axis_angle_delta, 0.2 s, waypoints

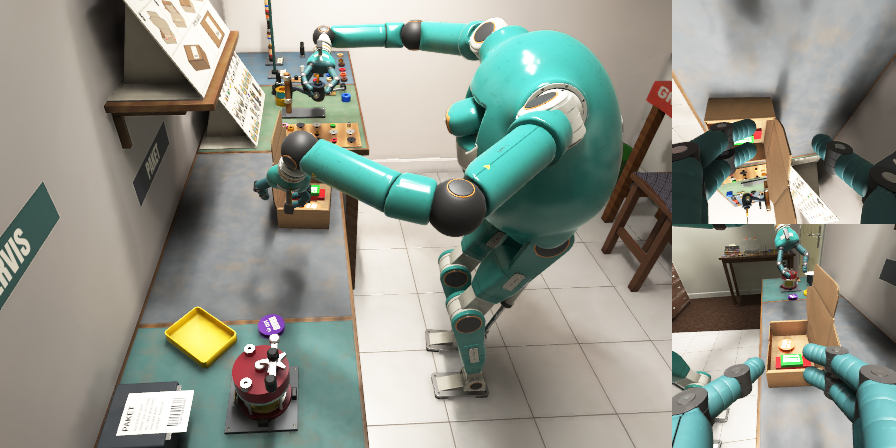R 534 -275 248, 2 93 -37, 100 -2 2, 33, tips 0 -26 146, 12 24 146, -12 25 147. L 596 216 202, 28 -50 -82, 96 13 24, 49, tips 0 33 145, 12 -32 146, -12 -32 147. Base. Camera 448 1083 838, 2 -77 -63, -100 -3 0

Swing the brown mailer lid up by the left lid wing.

right position: 2.8 3.5 -0.1; rotation: 0.81 0.03 0.58 0.2; gripper: 3.4; thumb: 0.0 0.0 0.0; index: 0.0 0.0 0.0; middle: 0.0 0.0 0.0
left position: 1.1 -4.6 0.0; rotation: -0.31 0.01 -0.95 0.1; gripper: 3.9; thumb: 0.0 -0.4 0.0; index: 0.0 0.4 0.0; middle: 0.0 0.4 0.0
base: 0.0 0.0 0.0
